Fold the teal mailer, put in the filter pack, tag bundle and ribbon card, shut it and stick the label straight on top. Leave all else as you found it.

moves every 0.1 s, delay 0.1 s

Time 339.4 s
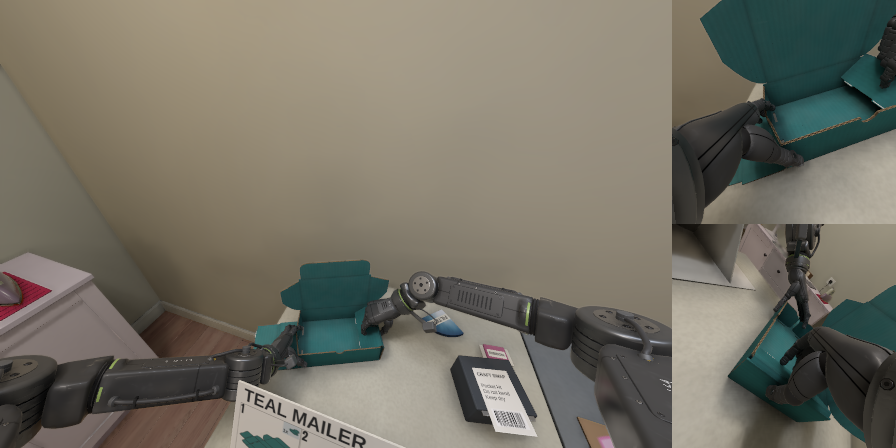C533 R523649343484599499402483492021t512515604i513560605m506537559r492534553l483533548e601584298 L476655329550587503517494402080t517479608i522388588m503384588r489389588l474395570e393587278

Rt501505500
hold
Rt501505500
hold
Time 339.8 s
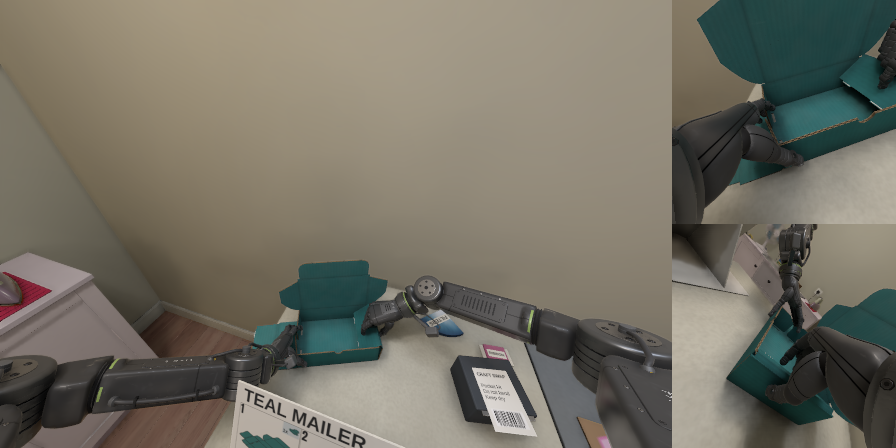C533 R523650343474597499404474493020t513515605i513560605m506537559r492534553l483533548e601587295 L476655329550587503517494402080t517478608i522388588m503384588r489389588l474395570e393587278

Rt500505499
Lt496505500
Rt500505499 Lt494505499
Lt495503499
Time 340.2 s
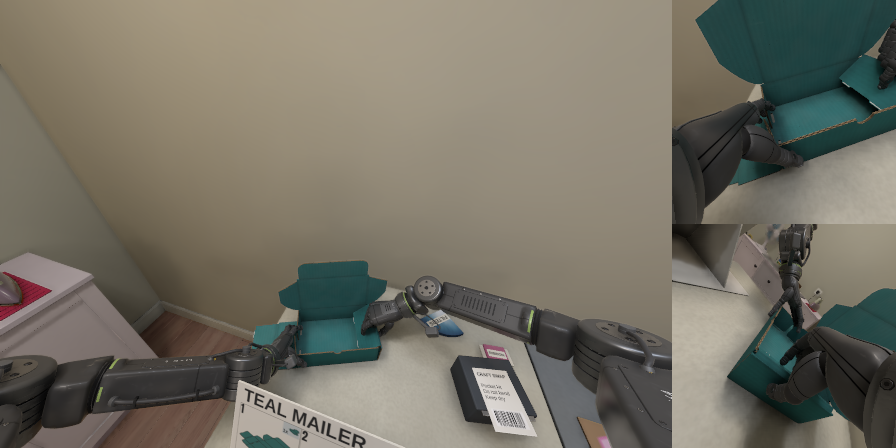C533 R523650343474597499404474493018t513517604i513560605m506537559r492534553l483533548e601587295 L476655329550587504517494402081t515480608i522388588m502384588r489389588l474395570e393587278

R499500499 Lt498502499
Lt500502499
Lt502503500
Lt503503500
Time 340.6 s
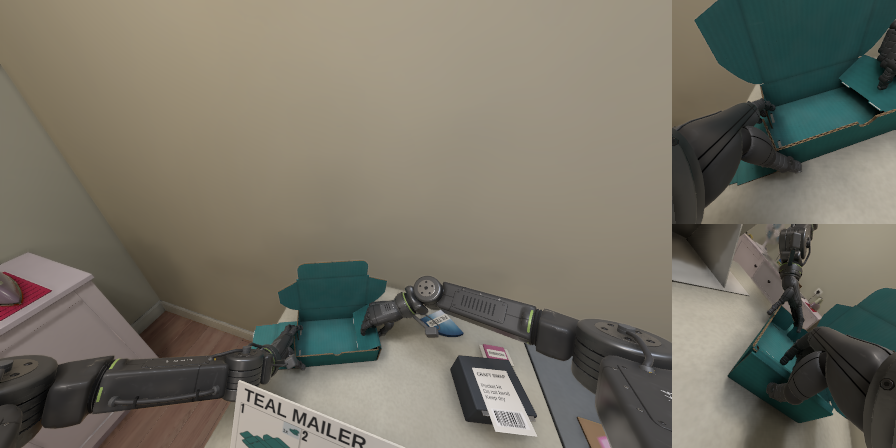C533 R523650343474597499404474493018t513518604i513560605m506537559r492534553l483533548e601587295 L476655329550587504517494402081t512484606i522388588m502384588r489389588l474395570e393587278

hold
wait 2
R498500499500499493500t500503500
R498500499500499486500
R497500499501500480500e491478518
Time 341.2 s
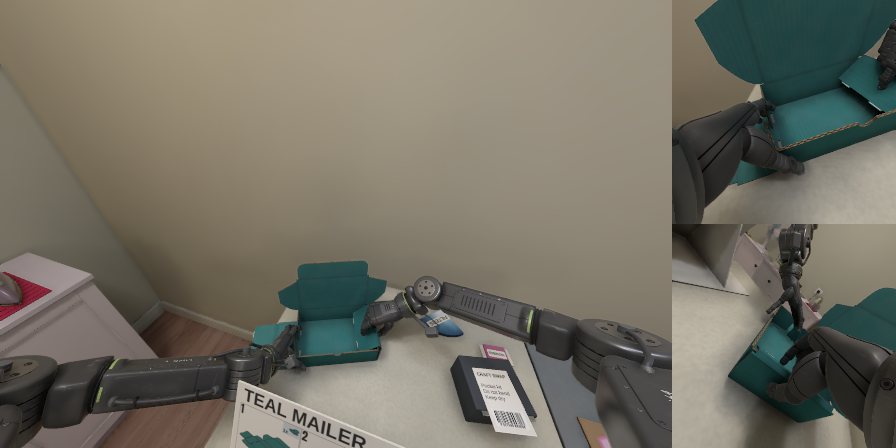C533 R523650343478597498403478492018t513518604i513560605m506537559r492534553l483533548e600585297 L476655329550587504517494402081t514487606i522388588m502384588r489389588l474395570e393587278

R497500499501500478500t500502500
R498499500502500478500
R498499500501500478500
R499500500501500478500t500501500
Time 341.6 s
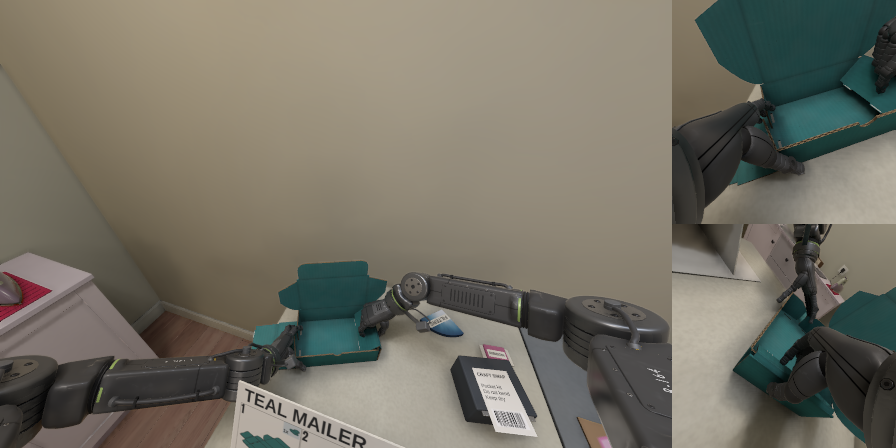C533 R523651343499600500400499492017t513519604i513560605m506537559r492534553l483533548e598580302 L476655329550587504517494402081t514487606i522388588m502384588r489389588l474395570e394587278

R499500500502500478500
R499499500502500478500t500500499
R500498499502501478500t499499499
R500498499501501478500e473485518
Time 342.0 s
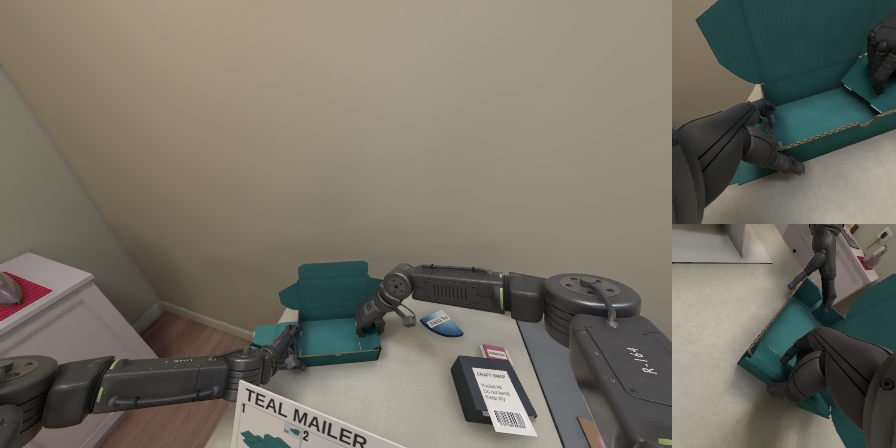C533 R523650343524597502403524492018t513519604i513562605m506537559r492534553l483533548e592574308 L476655329550587504517494402081t514487606i522388588m502384588r489389588l474395570e394587278

R500498500501501479500i501496499
R499499500t500501500
R498499499t500505500i500494499m500500503r500500502l500499502
R497500498t501516498i501485498m500500501r499500500l500500501
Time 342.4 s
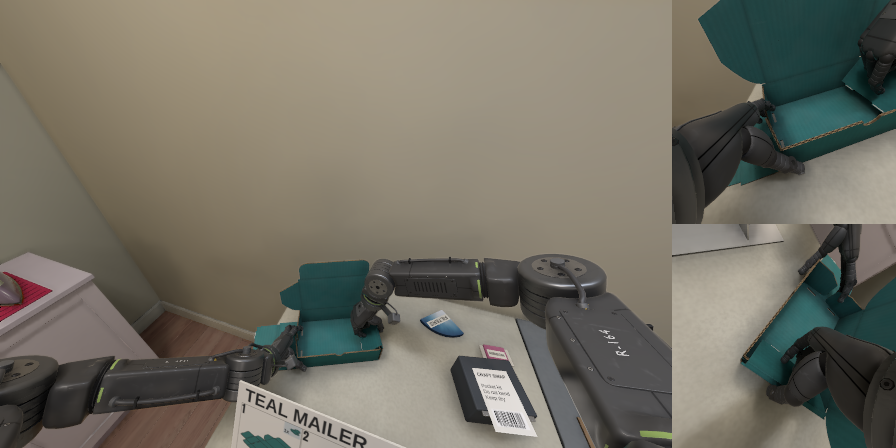C533 R523649343547588503412547494023t512515604i513563605m506537559r492534553l483533548e583570313 L476656329550587504517494402081t514487606i522388588m503384589r489389588l474395570e394587278

R496500498t503527493i503476493m500500498r500500498l500500498
R496502498500500502500t503531490i504473491l500500498
R497505498t502524493i502484495m500500497r500500498l500500498
Rt502518496i500498500m500500497r500500498l500500498
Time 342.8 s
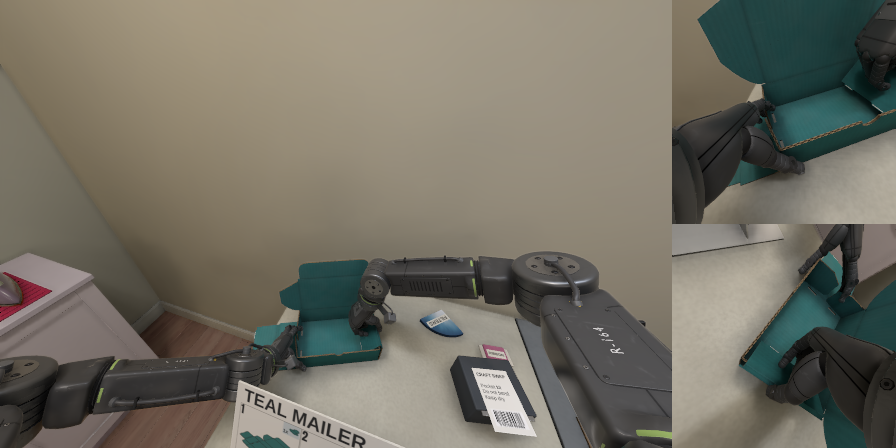C533 R522649343547588503412547494015t512515605i515550602m506537558r492534552l482533547e582570314 L476656329550587504517494402081t514487606i522388588m503384589r489389588l474395570e394587278

R499506498500499501500t501514497i498505502r500500498
Rt501512498i498509503m500500498r500500498l501501498
Rt501510499i498512504m500500498r500501498
Rt501509499i498512504m500500499l500501499
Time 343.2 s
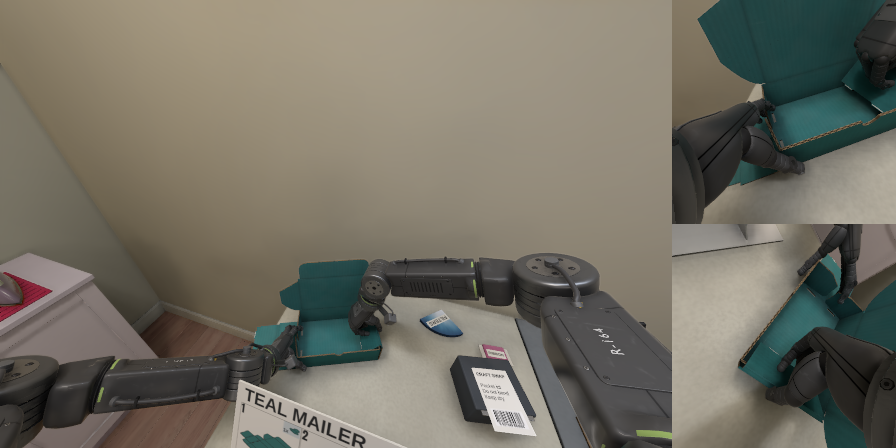C533 R522650343545589504411545494017t512512605i515547601m506537555r492534550l482533545e582570314 L476656329550587504517494402081t514487606i522388588m503384589r489389588l474395570e394587279

R500504499499500501500t501508500i499510503m500500501r499501500l500500501
R500501499499500507500t501508499m500500503r499500502
R501499499499499514500t501507500m500500504r500500503l500499502
R501496499499499519500i500502500r500500503l500499502
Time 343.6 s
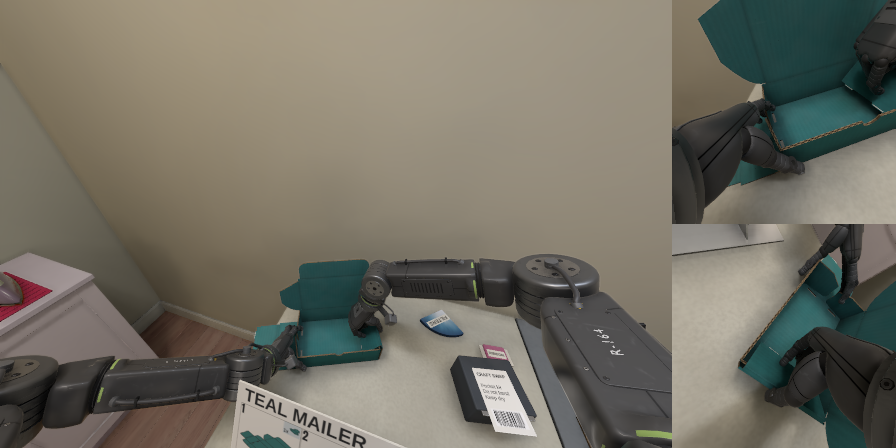C533 R522650343544590503410544494025t512510605i513559605m506537556r491535550l482534545e583571313 L476656329550587504517494402081t514487606i522388588m503384589r489389588l474395570e394587278

R501495499499499520500t501510499i500498499 Lt499501500
R500496499499499515500t501505500i500501500m500500504r500499503l501499502 Lt498501500
Rt501505499l501499502 Lt497502500
R499499499r500500502
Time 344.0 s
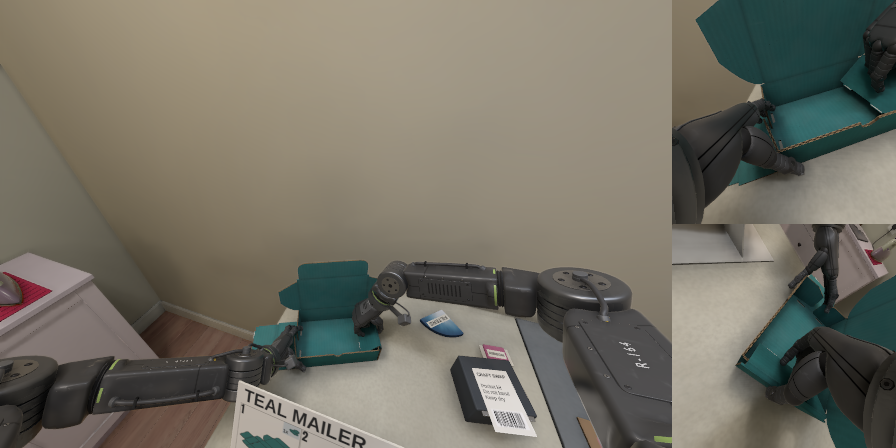C533 R522649343525597502403525492021t512514605i513560605m506537559r492534553l482533547e590574308 L476656329550587504517494402081t513488606i522388588m502384589r489389588l474395570e393587278

Rt500505500i500501500r500500502l500500501
Rt500505500r500500501 Lt497502500
Rt500506500
Rl500501501
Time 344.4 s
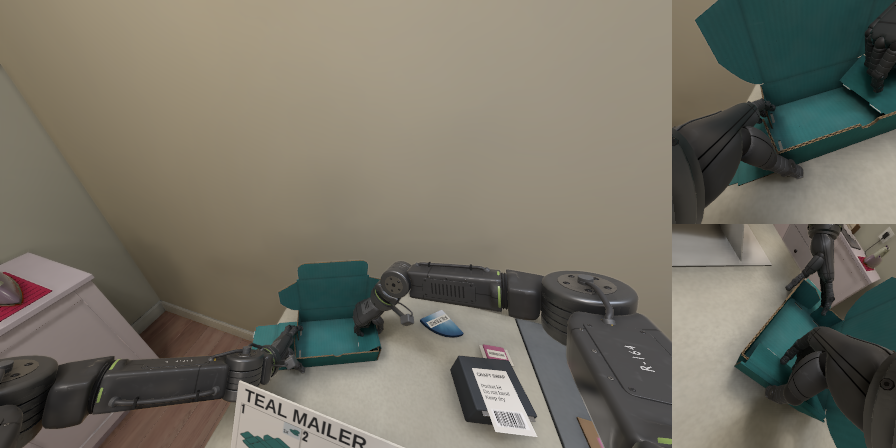C533 R522649343522598502403522492022t513514605i513562605m506537562r492534555l482532549e591574308 L476656329550587504517494402081t510490606i522388588m502384589r489389588l474395570e394587278

hold
Rt500505499
R499500499500500498500
R500502499501501492500t499505499
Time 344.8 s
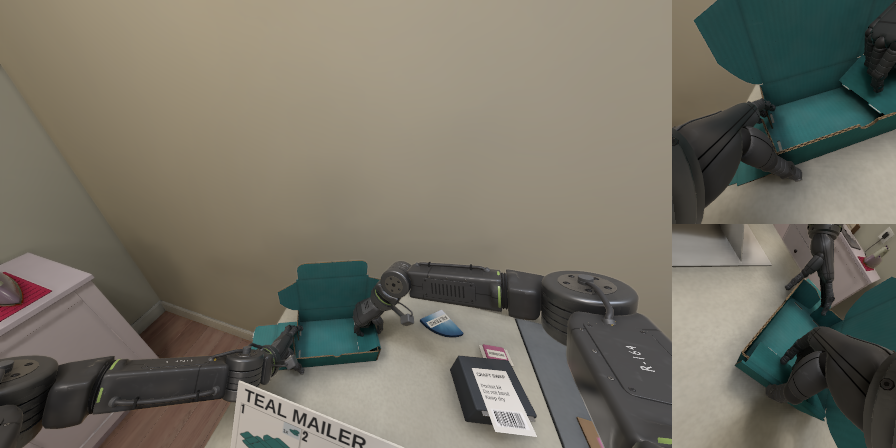C533 R521649343522598502403522492021t513516605i513562605m506537562r492534555l482533550e591574308 L476656329550587504517494402081t508491606i522388588m502384589r489389588l474395570e394587278

R501503499501501485500
R500500499502501479500e474487517 Lt498501500
R499496500502501478500t500504500 Lt498502500
R498495499501501486500t500503500
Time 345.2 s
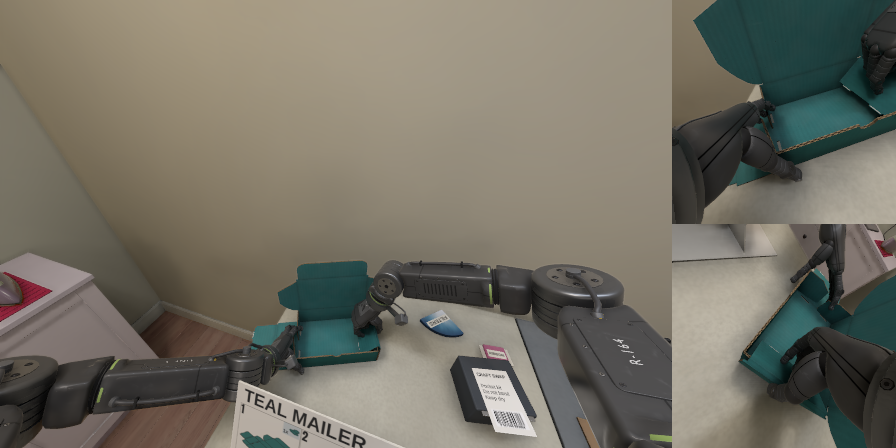C533 R522650343535594502407535493019t512518604i513563605m506537562r492534555l482533550e587572311 L476656329550587504517494402081t508491606i522388588m502384589r489389588l474395570e394587278

R498496499500500498500
R499498498499500510500i500497500
R499499499499499517500
R498500499500500515500t500503500
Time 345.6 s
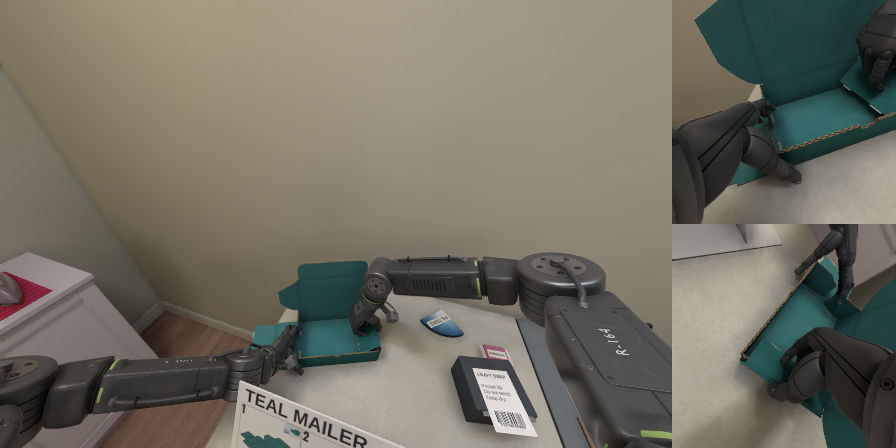C533 R522648343540592502409540493019t512517605i513562605m506537562r492534555l482533550e586571311 L476655329550587504517494402081t506493606i522388588m502384589r489389588l474395570e394587278

R496500499500500510500t501503499
R495500499500500506500
R494500499
Rt501507499
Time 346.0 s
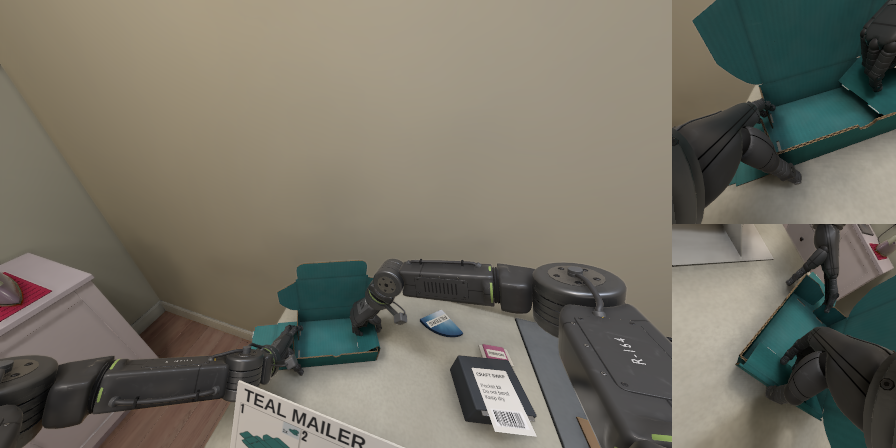C533 R520648343529596502405529493022t512514605i513562605m506537562r492534555l482533550e588572310 L476656329550587504517494402081t506493606i522388588m502384589r489389588l474395570e393587278

R497500499500500501500 Lt499500500
Rt500509499 Lt497501499
Lt496502499
Rt500510499 Lt495502498
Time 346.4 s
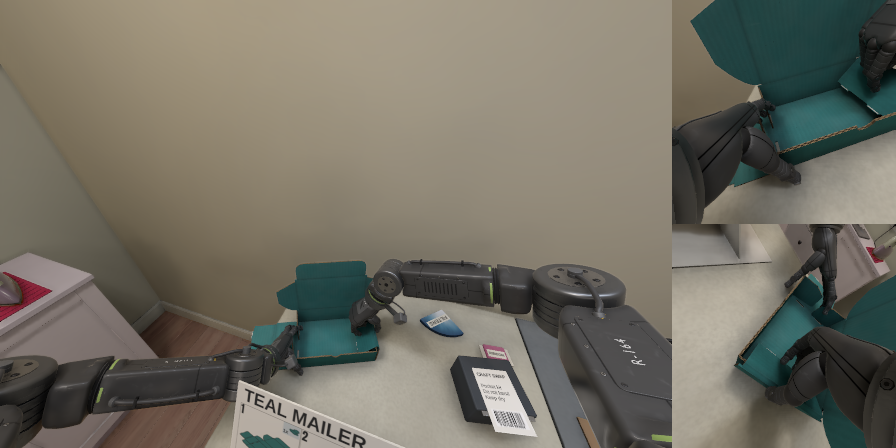C533 R520648343528596502404528493023t513513604i513562605m506537562r492534555l482533550e588573310 L476655329550587504517494402081t505493606i522388588m502384589r489389588l474395570e393587278

R499501499t500505500i500499500 Lt507511499i496505504m501508505r500503503l501501502
R502503499t501510499i501491499r500500499l500500499 Lt511512499i496510508m502513509r500509507l502506507
R504505499500500501500t501520496i502481495m500500497r500500498l500500498 Li496513510m502516511r500513509l502509510
R505508499500500502500t503529491i504475490r500500497 Li496513509m502515509r500513509l501509509
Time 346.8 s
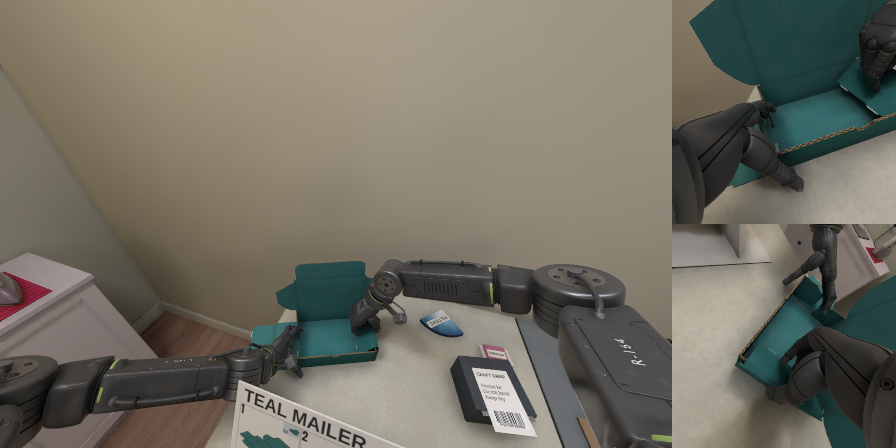C533 R520648343528596502404528493021t513514605i513559605m506537562r492534555l482533550e588573310 L476655329550587504517494402081t508502605i521391591m501389592r489393591l475397572e394587278

R503509499500500503500t500501500i499508501m499500501r500500501l500500501 Li496514509m503515509r500512507l501510509
Ri498513503 L499500499497501506500i497514508m503514508r500512505l501510508
R501507498i497516503 L499499500496502512500i498515505m502513505r500501500l500509506e510486518
Ri497509501m500500501 L499496500495503517500t500505499i500513503m500513502l500510505
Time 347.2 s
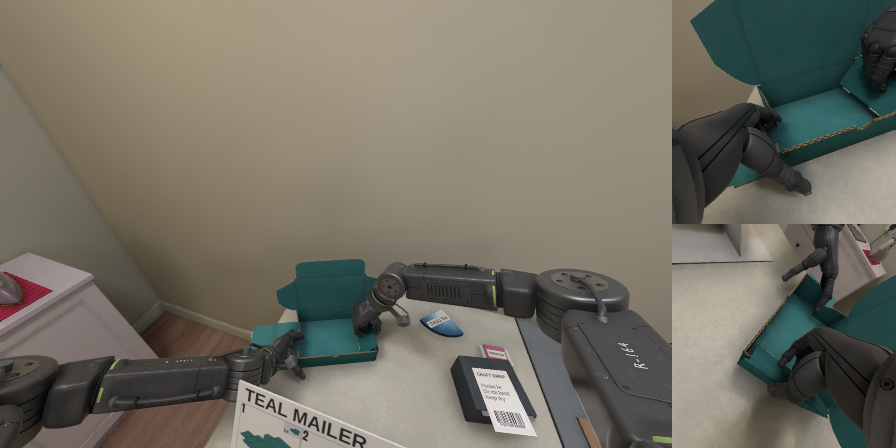C533 R521651343525597502404525493016t513519604i514558605m505537561r492534555l482533550e590574309 L476656329549587503517494402081t513506604i518407603m503406603r489407601l477410584e394587279

L498494499495504518500t500498501i500503501m500502501r500503501l500502501
Ri499498500 L496488498495506515500t500479503i500507502m500504501r500501501l500502501
Ri501495499 L494481498496508511500t501461501i499517502m500509500r500503501l500501501
L491473499497511506500t502461498i499519502m500512500r500508502
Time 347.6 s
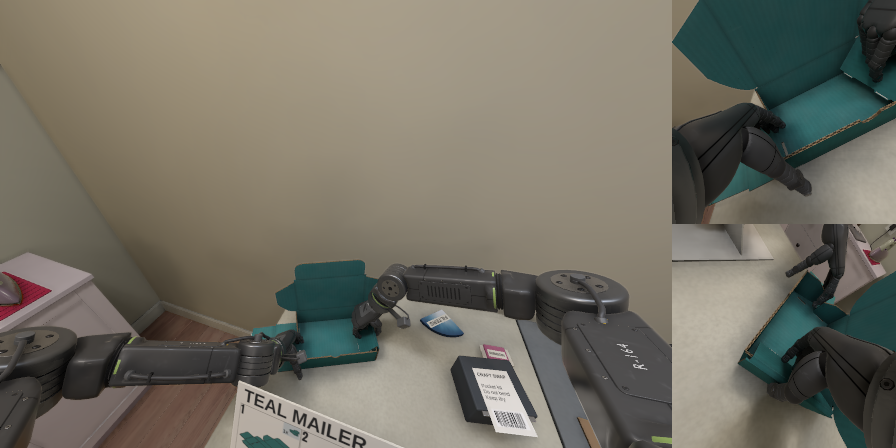C533 R521651342525597502403525493021t513518604i512566606m505537562r492534555l482533550e590575308 L474654329531595496514491401073t513502606i518418606m503415606r489409601l476417588e398580285

Rt500502500 L491470500498513504500t502473494i500514499m500509499r500504501l500503501e490468500
Rt501508499i501492499m500500499r500500499l501500499 L496475504500517503500t502472486i500522493m500522497r501504501l500506503e494470502
Rm500500498r500500498l501500498 L502483508501520503500t500476489i500522493m500526497r502504501l500511502
Rt500507499i500493499m500500498 L507490511502523503500t498489495i500511497m500518499r502504501l500515502
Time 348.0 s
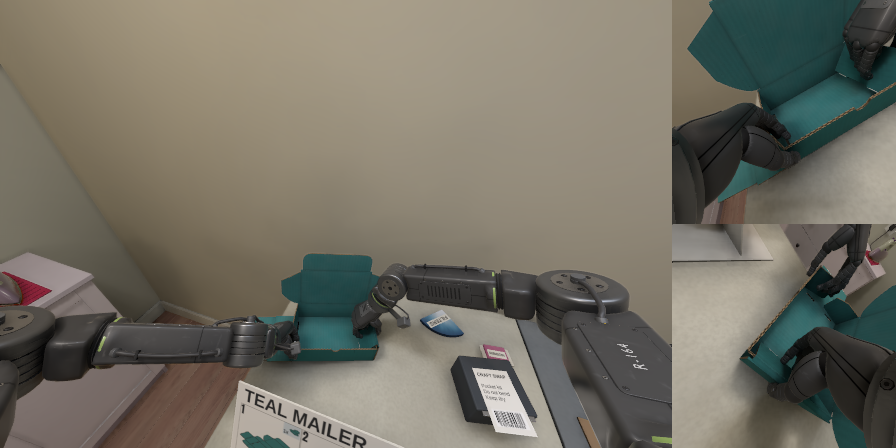C533 R521651342525597502403525493014t513521604i513559605m505537562r492534555l482533550e590575308 L472645329523597489498489401013t516468603i517448604m503437605r487403599l476423591e396569287

Rt500507499i500493499m500500497r500500498l500500498 L509492512503524504500t498496498i500499501m500508499r503504501l500516500
Rt501509498i501492498r500500498l500500498 L510493512503524504500t499498499i500494502m500503499r503502501l500516500
Rt501509498i501494499m500500497r500500498l500500498 L510493512504523504500t501499500i500495502m500499501r502501500l501513500
Rt500506499i500498500m500500497r500500498l500500498 L510493512504523503500t501500500i500496501m500499500
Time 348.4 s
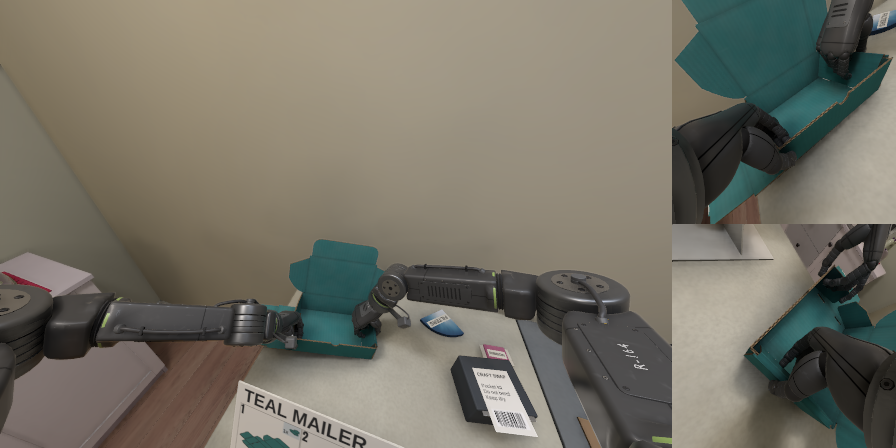C533 R521651342525597502403525493011t513522604i513555604m505536559r492534553l482533547e590575308 L474642332516598486473491404010t512471603i517452603m503446604r488403598l476441592e398564289

Rt499503499i500499500r500500498e498500501 L510494511504523503500t500501500r501501500e517479513
Rt499501500r500501499l500501499 L511496509504524503500t499508501i500494501m500497500r500514504l500493500e520479514
Rt499500500m500500501l500501500 L511499507505523503500t500513501i500489501m500492501r500531504l500489500
Rt499499500i500499500m500500502r500501501l500500501 L512500505506523502500t500516501i500485501m500487501r500519503l500486500e518491511
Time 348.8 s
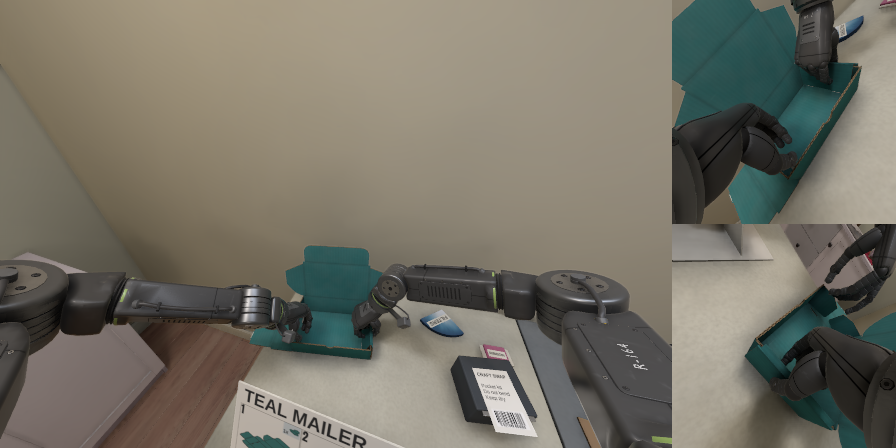C533 R521651342525597502403525493008t513525604i513556605m505536556r492534550l482534545e590575308 L477641337508599487448493415015t513473604i517447605m503445604r489408600l477447592e403558293

Rm500500503r500500502l500499502 L512501505506523502500t500518500i500483500m500484500r500506500l500484500e513501508
Ri500500501 L513501505506523502500t500518500i500483500m500483500r500492499l500484498e510507506
Rm500500502r500500502l501500502 L513501505505524502500e509511506
Rm500500502 L513502504505524502500l500493497e510510507
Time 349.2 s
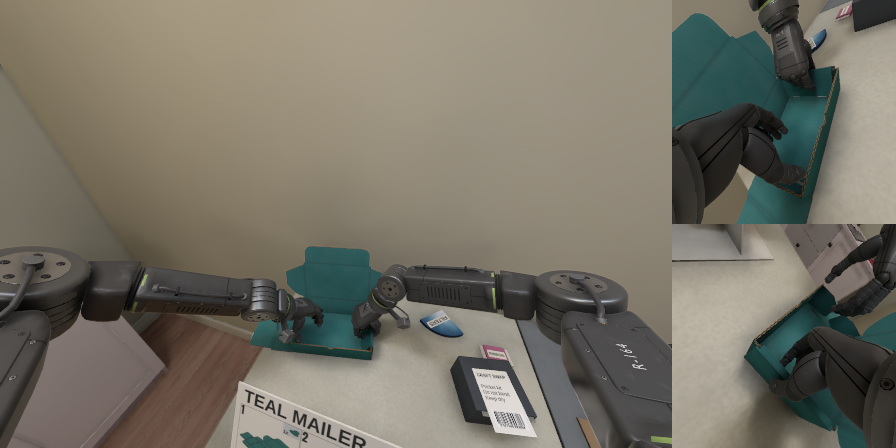C533 R521652342525597502403525493010t513523604i513557605m505536558r492534552l482533547e590575308 L481641339503600492427496431055t512494605i517427606m503427605r489425602l477426592e407557296

Rt500500501i500499499 L513504504505524502500
Rr500500501 L512516503505521501500r500499500l499495498
Rm500500501 L511529502504518501500
Rl500499501 L508543500502513500500
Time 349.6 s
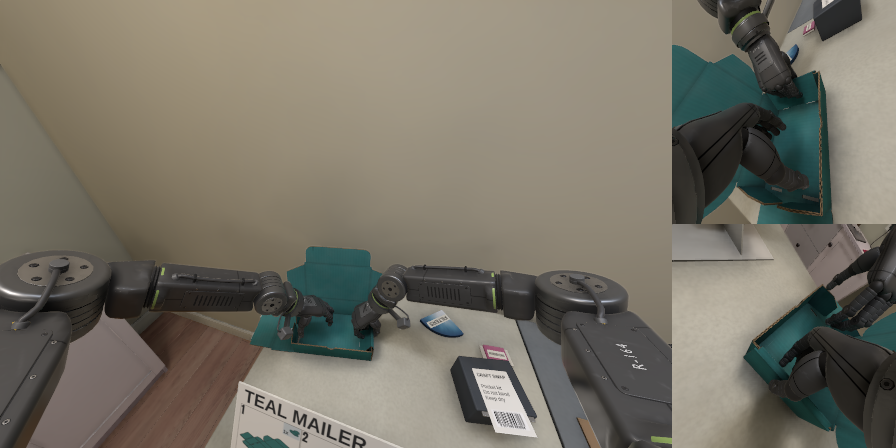C533 R521652342525597502403525493012t512522605i513557605m505536560r492534553l483534548e590575308 L485643342499600497411498454068t513501604i517421605m503421605r489420602l477422591e411560298

L505547499501509500500
L502536499
hold
Rt500501499r500500501 L500505498
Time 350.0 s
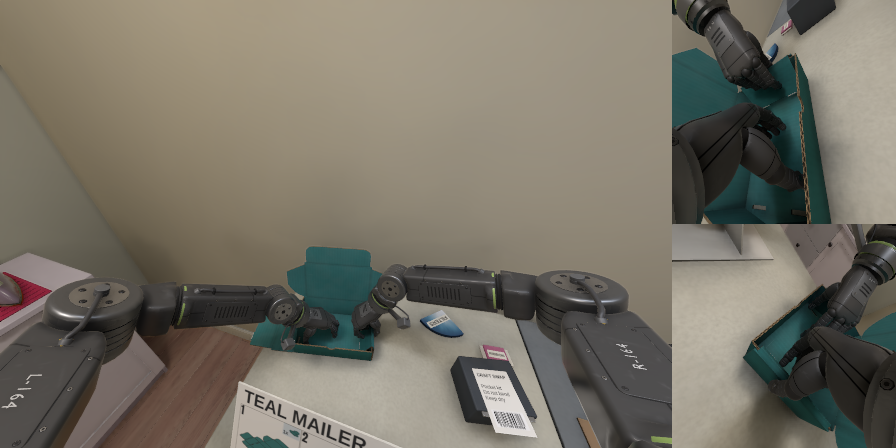C533 R521652342525597502403525493012t513522605i513557605m505536561r492534554l482533549e590575308 L488659342498600499406498465068t513501604i517421605m503421605r489420602l477421590e415575299

L500500498
hold
L500499501500501500500
L500499510501506498500
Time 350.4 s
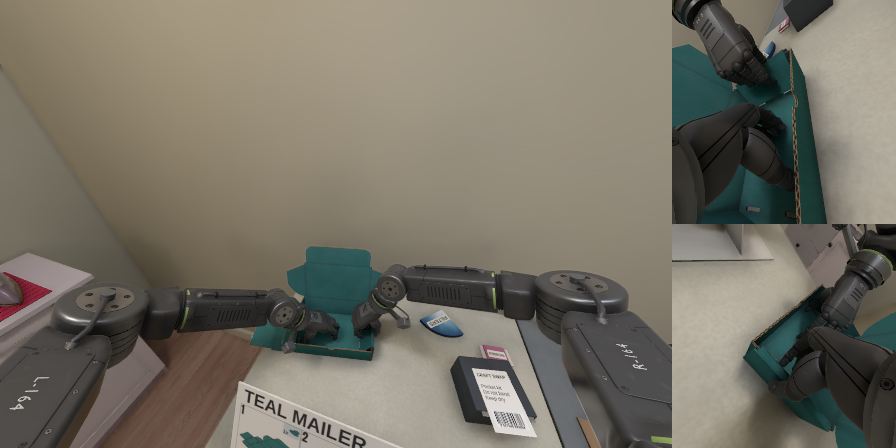C533 R521652342525597502403525493012t513522604i513557605m505536561r492534555l482533549e590575308 L488659342498600499406498465068t513501604i517421605m503421605r489420602l477421590e415575299

L499500519501512496500
L498506518501511496500
L499511511501508497500
L499510503
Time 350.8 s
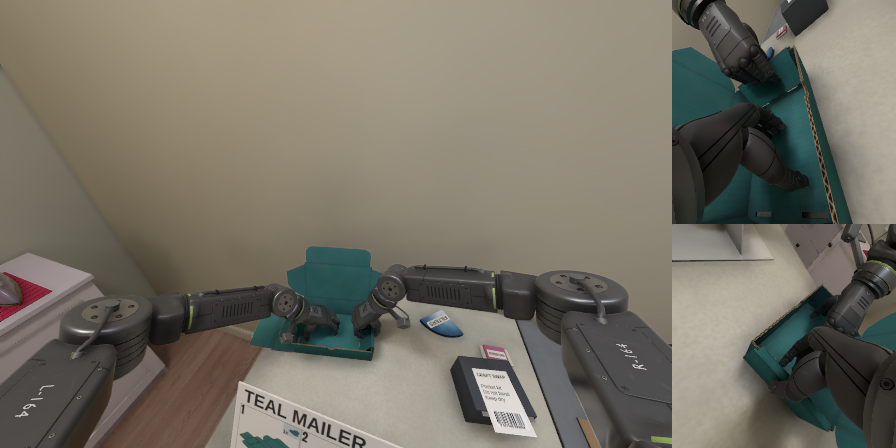C533 R521652342525597502403525493012t513522604i513557605m505536561r492534555l482533549e590575308 L488660347501600500403501475068t513501604i517421605m503421605r489420602l477421590e417582297

R500499498500501500500
R499500499500506500500 Lm500499500
R498501499500511500500m500501501 L499507499t497498501
R498501499500515500500 Lt497497501m500498501
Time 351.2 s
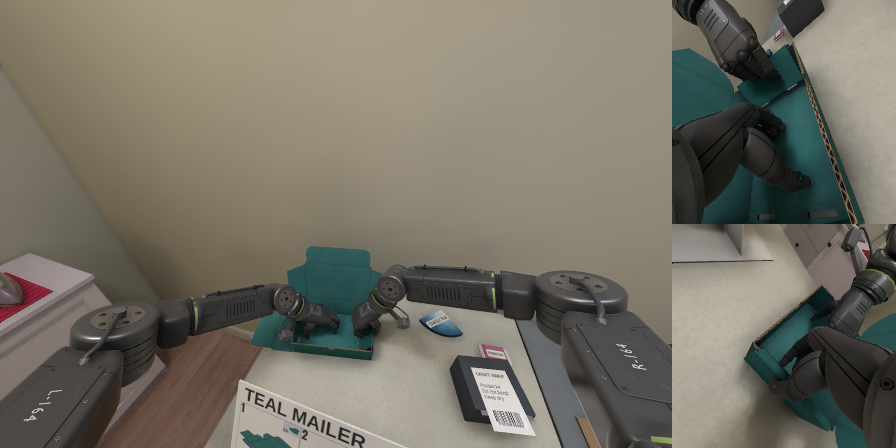C533 R521652343525597502403525495012t512522604i513557605m505536561r492534555l482533549e589575309 L487661349502600500403502477069t515503604i517421605m503421605r489420602l477421590e418584298

R498500498500515500500e504495499
R499500499500511500500 Lt496496500e501503500
R499500499
Lt495496500m500497501
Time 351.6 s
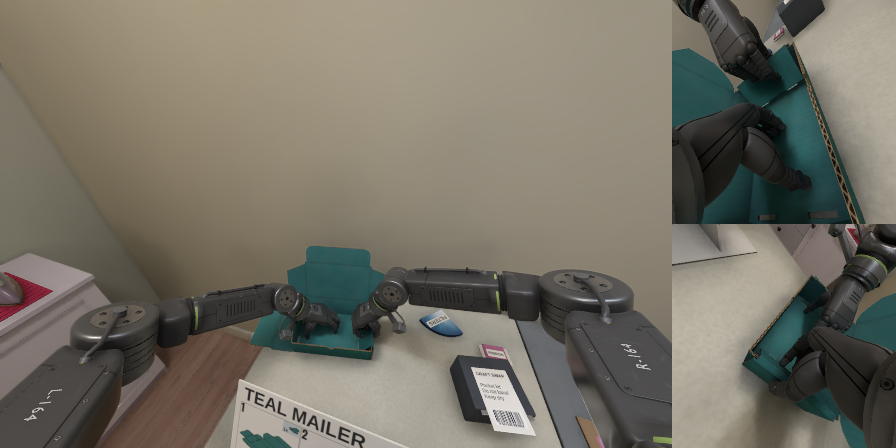C533 R520651342525597498404525511013t512521604i513557605m505537562r492534555l482533549e591574309 L488660349502600500403502477069t515503605i517421605m504422605r489420602l477421590e418584298

Rt501502500i500500501 Lt495495500
Lt494495500m499497501
hold
Lt494494501m499497501
Lm500496501
R500501501 Lt494494501
Ri500499499 Lt493494500
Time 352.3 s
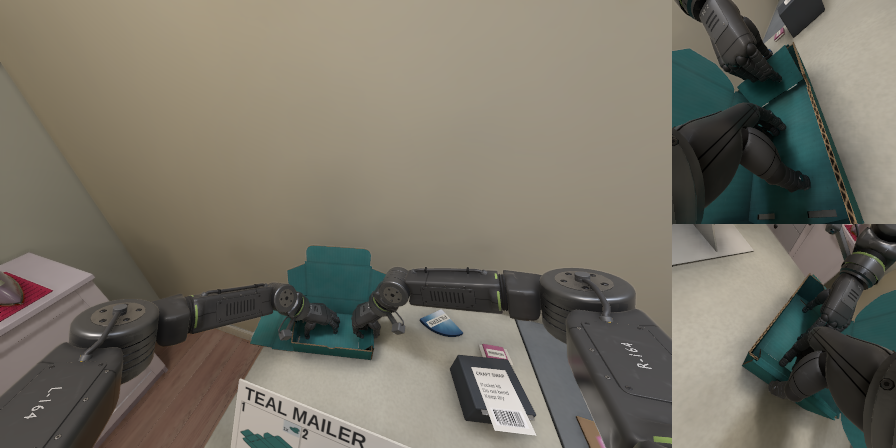C533 R521651342525597497404525512013t512521605i513557606m505537562r492534555l482533549e591573309 L488660349502600500403502477069t514502605i517421605m503421605r489420602l477421590e418583299

L499507499t493494500
Lm500496500
Lt492494500
Lt492493500
R498500501
R496501501
R495501501
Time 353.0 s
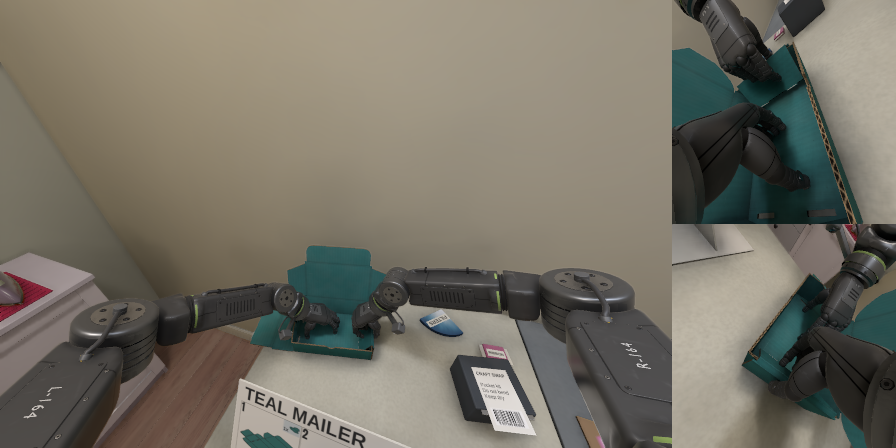C533 R521652342525597497404525512013t512521605i513557605m505537562r492534555l482533549e591573309 L487660349502600500403502477068t514502604i517421605m503420605r489420602l477420590e418583299

Lt492493500
Lt491493500
Lm500496501
hold
